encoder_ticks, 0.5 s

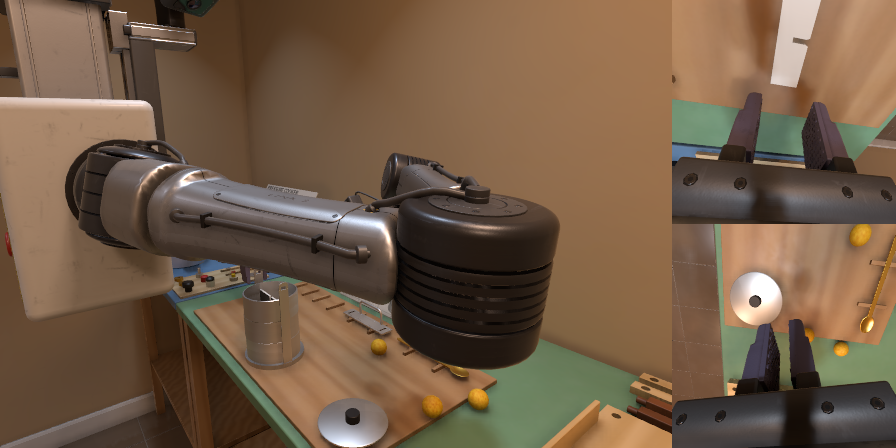R joints 75 70 -74 128 101 -83 -50, 377 -270 1099, -9 29 -95, 95 30 0, 13. L joints 72 64 -95 125 70 -77 -26, 389 288 949, 0 0 -100, -100 -1 0, 39. Torso joints 492. Base. Camera -31 -741 1331, 55 81 -21, 82 -57 -3
2903,2848,1208,3509,3199,1100,1475,13,2863,2774,962,3468,2849,1172,1757,39,492,0,0,2048

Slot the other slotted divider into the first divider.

2903,2848,1208,3509,3198,1101,1476,13,2801,2730,918,3405,2774,1244,1770,39,492,0,0,2048
